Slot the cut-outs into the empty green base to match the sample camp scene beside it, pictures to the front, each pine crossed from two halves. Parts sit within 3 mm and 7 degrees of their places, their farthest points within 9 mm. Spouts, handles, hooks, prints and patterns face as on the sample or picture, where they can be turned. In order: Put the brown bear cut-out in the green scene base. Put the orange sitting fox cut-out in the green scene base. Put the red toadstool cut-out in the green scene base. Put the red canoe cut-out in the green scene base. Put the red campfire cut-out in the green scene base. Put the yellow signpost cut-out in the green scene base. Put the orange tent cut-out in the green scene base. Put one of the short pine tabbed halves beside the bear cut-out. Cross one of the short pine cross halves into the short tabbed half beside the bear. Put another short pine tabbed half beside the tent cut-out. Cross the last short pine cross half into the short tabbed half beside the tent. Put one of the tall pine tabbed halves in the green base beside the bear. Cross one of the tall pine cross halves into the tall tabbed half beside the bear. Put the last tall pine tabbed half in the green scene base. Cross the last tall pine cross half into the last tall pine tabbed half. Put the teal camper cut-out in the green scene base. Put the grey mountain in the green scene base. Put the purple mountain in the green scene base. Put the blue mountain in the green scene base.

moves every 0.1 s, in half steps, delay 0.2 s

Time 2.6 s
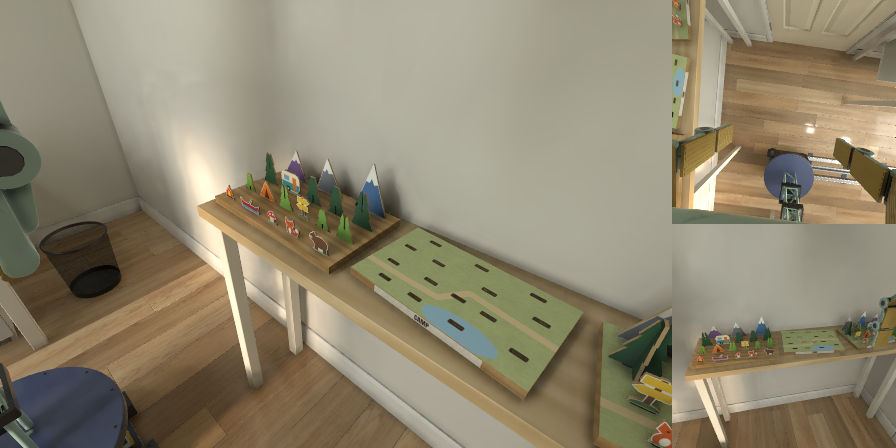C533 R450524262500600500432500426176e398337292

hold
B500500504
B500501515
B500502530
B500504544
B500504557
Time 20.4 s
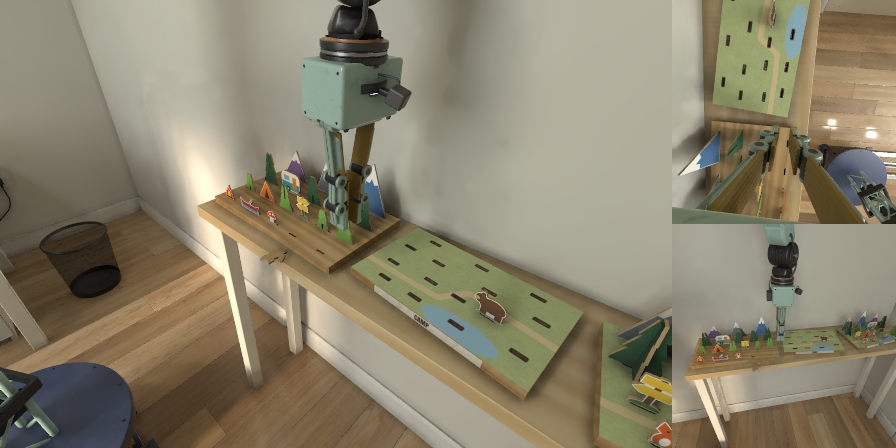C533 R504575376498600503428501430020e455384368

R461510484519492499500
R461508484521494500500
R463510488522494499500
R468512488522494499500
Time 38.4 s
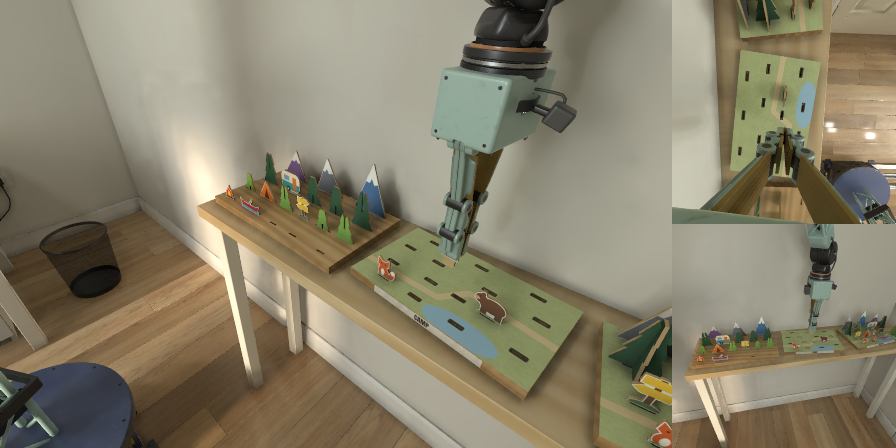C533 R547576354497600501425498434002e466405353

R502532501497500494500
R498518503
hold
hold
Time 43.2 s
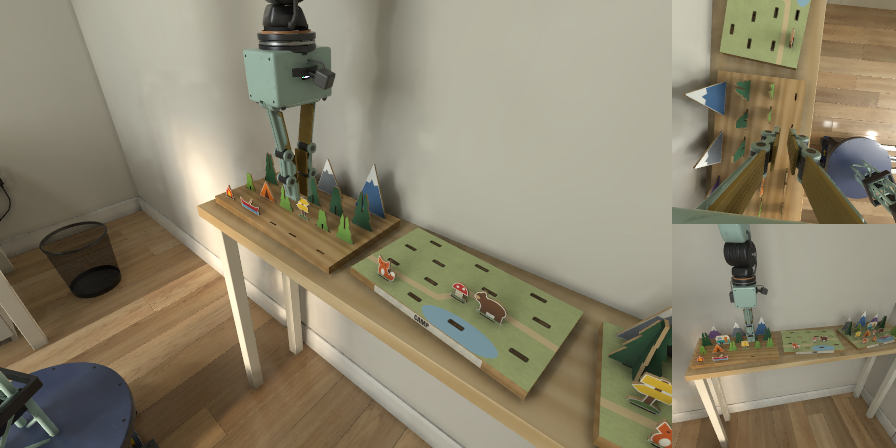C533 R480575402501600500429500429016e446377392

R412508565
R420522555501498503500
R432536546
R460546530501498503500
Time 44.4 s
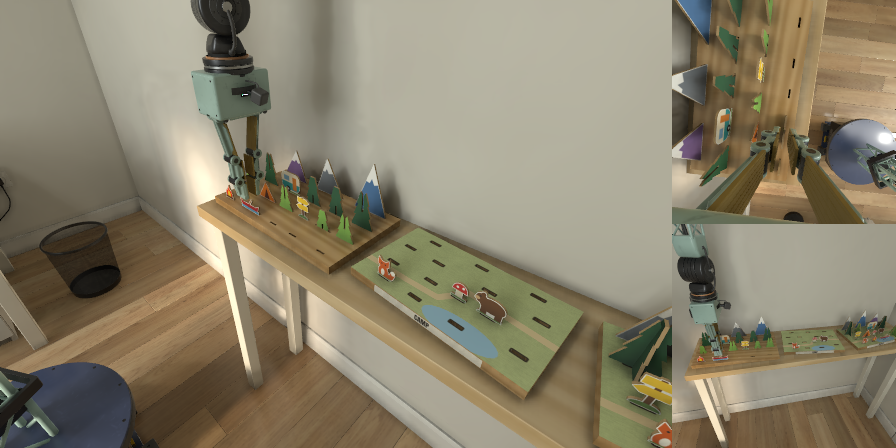C533 R452586422500600500431500428016e440384417

R499520502
R499532502
R500534500
R500530500
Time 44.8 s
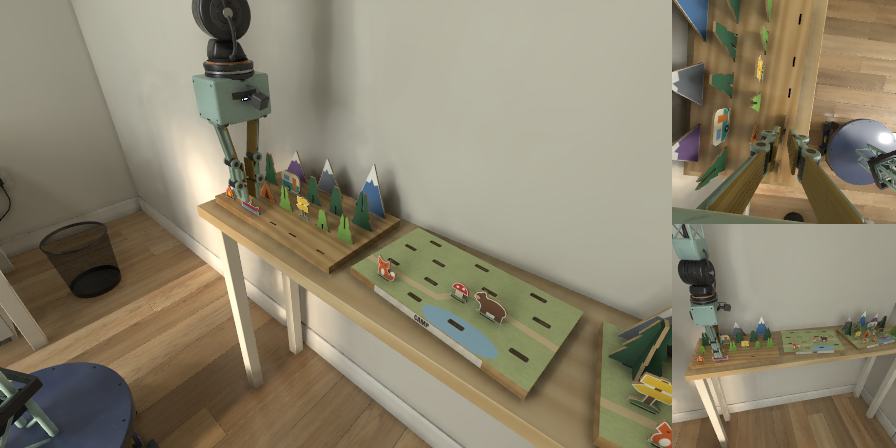C533 R451589423500600500431500428016e441386417

R500520500
R500510500
hold
hold
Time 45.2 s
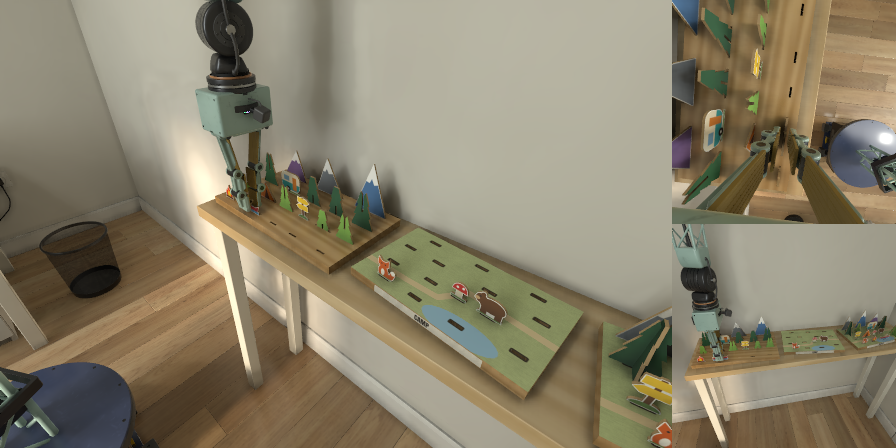C533 R451594423500600500431500428016e444392419

hold
R500500500500500500484
hold
hold
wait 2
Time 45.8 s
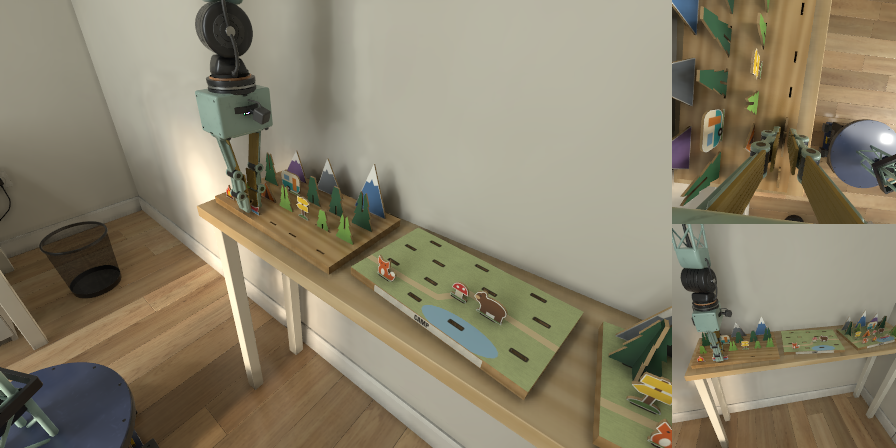C533 R451594423500600500431500428016e444392419

hold
hold
hold
R500488500
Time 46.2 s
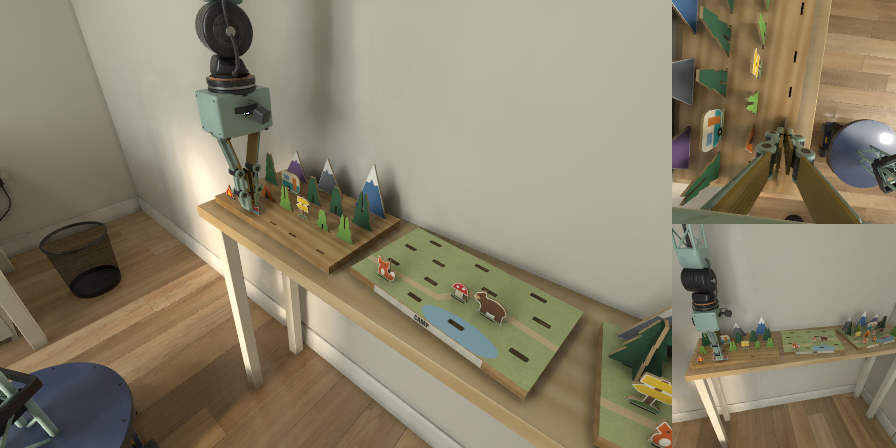C533 R451594423500600500431500428003e444392419

R501474498
R505450496
R512434491
R530436471
R550452453
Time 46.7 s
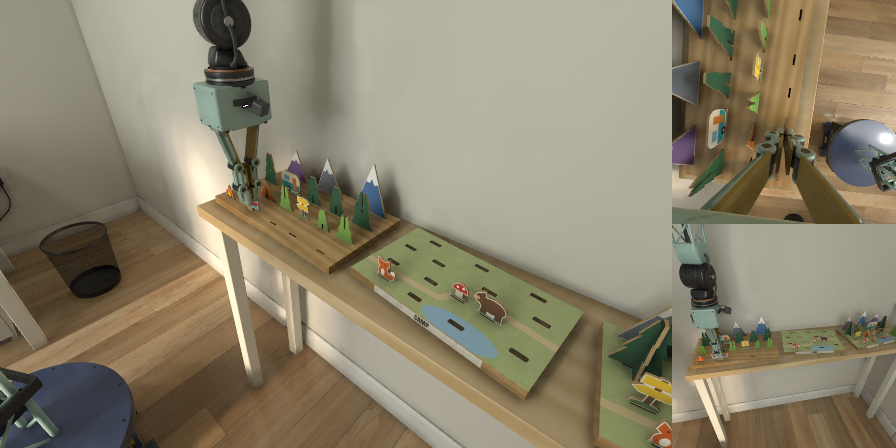C533 R452589422501600500431501428003e442387417

R572474435499502502500
R581488427
R586496423
R586496423499502497500
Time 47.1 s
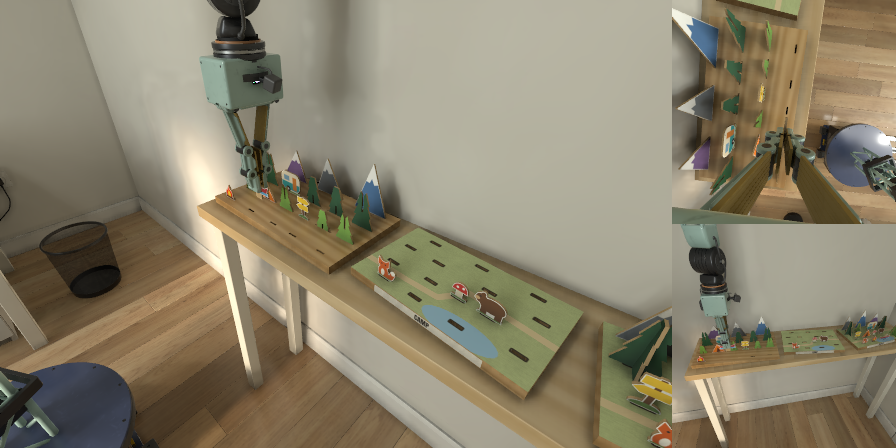C533 R461579414500600500431500428003e442378405

R584494422
R584496422498504496500
R583496423
R585496424
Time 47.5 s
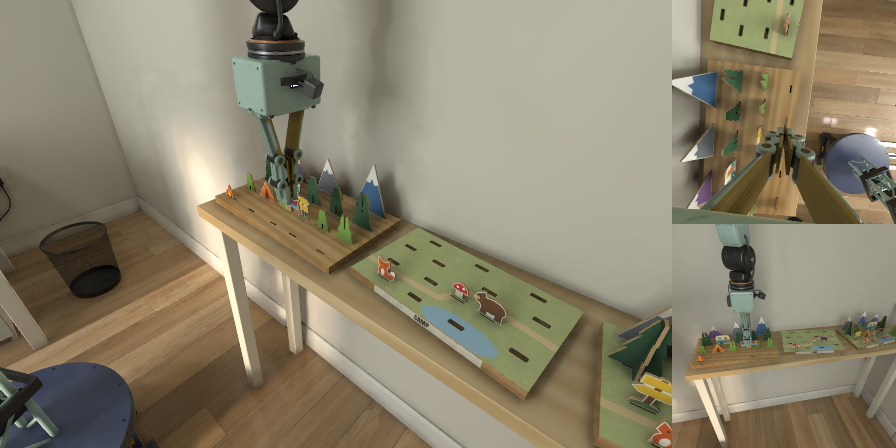C533 R479577398499600501430500429003e448379388

R586494423498502496500
R586496423498504496500
R586496423498504496500
R586496423498504496500
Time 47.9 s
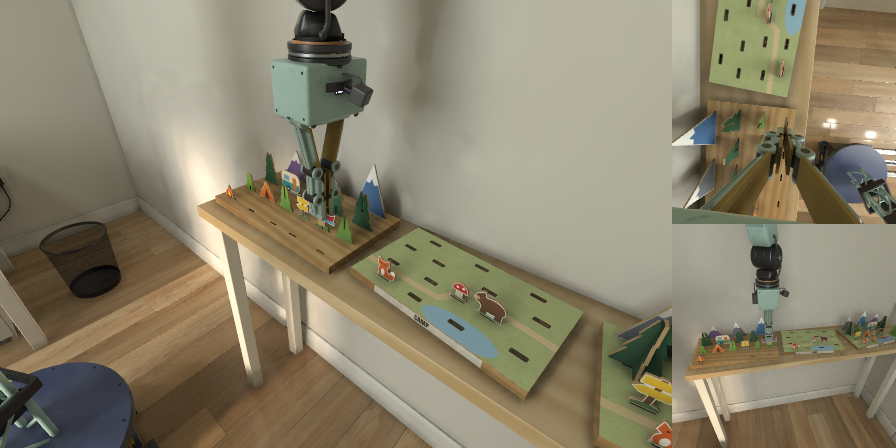C533 R496576382499600501428500430003e453382374

R585496424
R585494424498502496500
R586496423498502496500
R586496423498504496500
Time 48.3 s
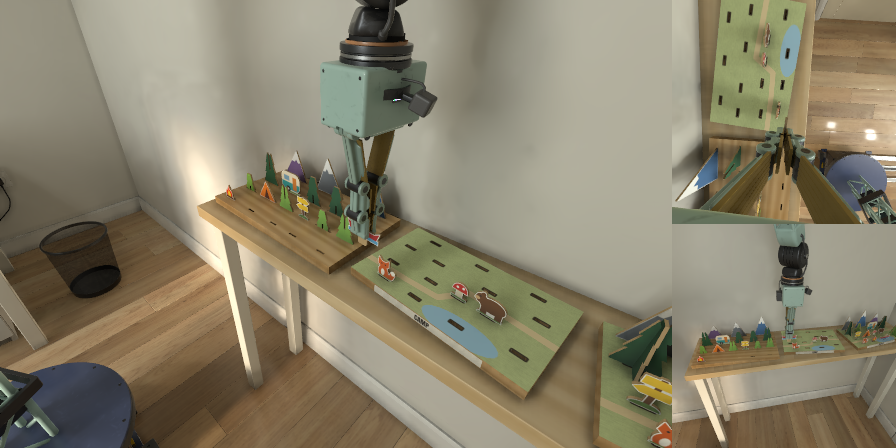C533 R514575366499600501426500432003e458388361

R585498424
R582504425
R577516431
R564530440
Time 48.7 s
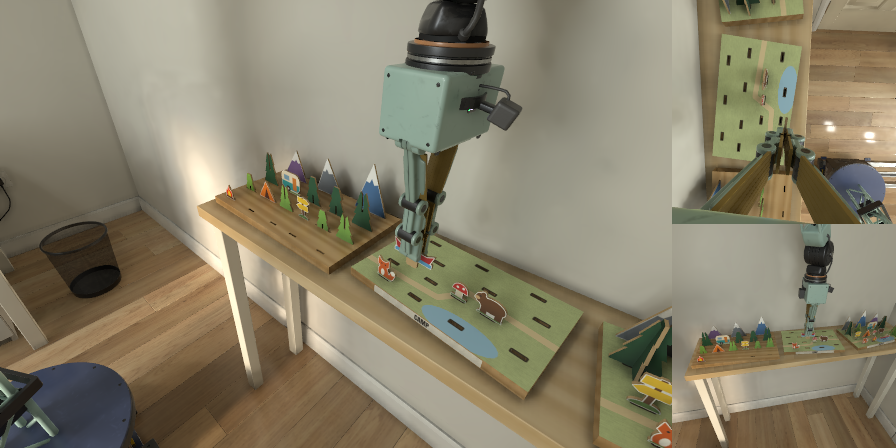C533 R532574350498600501425499434003e462395350

R542542464499502495500
R520544486
R505536499
R501520503
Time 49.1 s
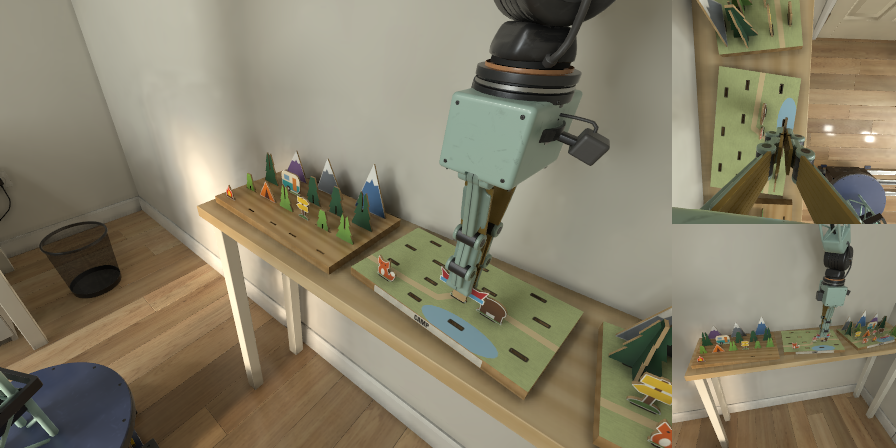C533 R545579338498600501425499434003e467408342

R499508502
hold
hold
hold
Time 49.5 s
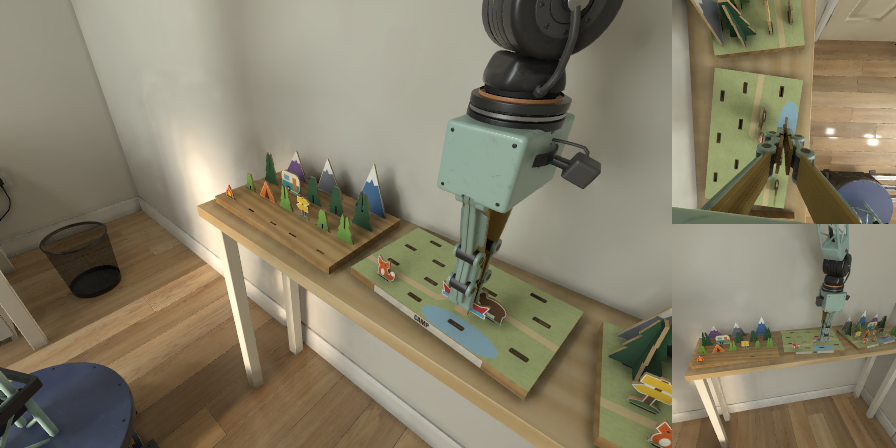C533 R546584338501600500425500434003e468411342

R497514501
R496528502
R497536501
R500532500
R500526500
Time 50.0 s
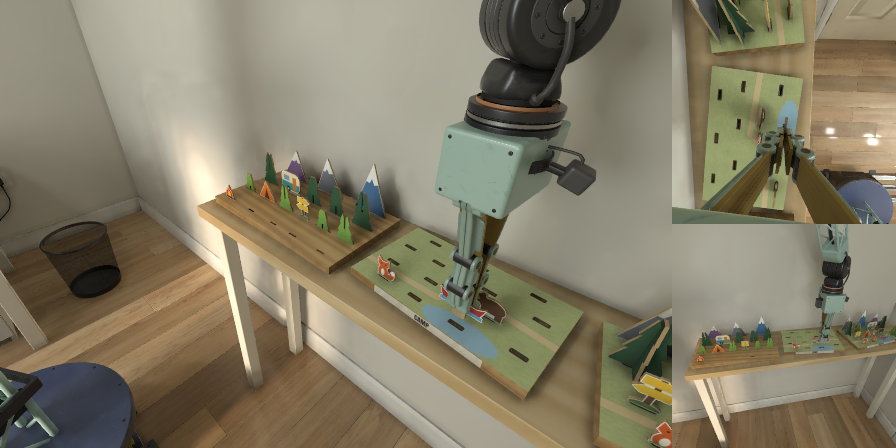C533 R545587338500600500425500434003e468413342

R500524500
R497524501
R499524502
R499516502
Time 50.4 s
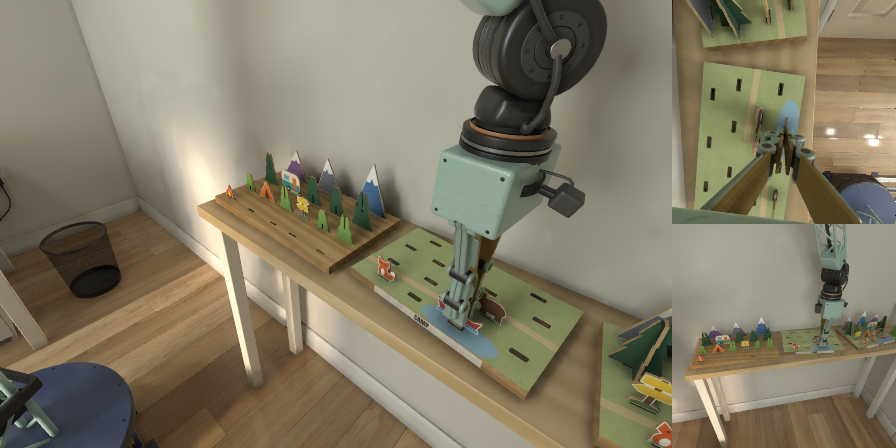C533 R545593338501600500425500434003e470417342

R499504502
R497502501
hold
hold
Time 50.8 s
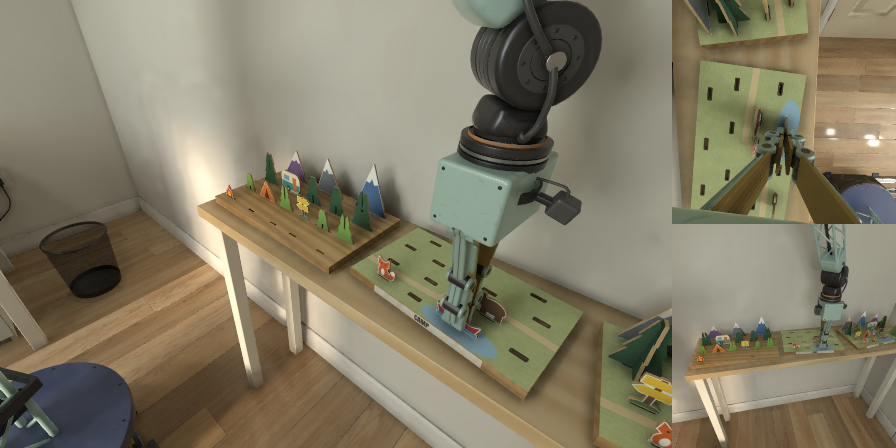C533 R545595338501600500425500434003e470419342

R499502502500500500510
hold
hold
hold
hold
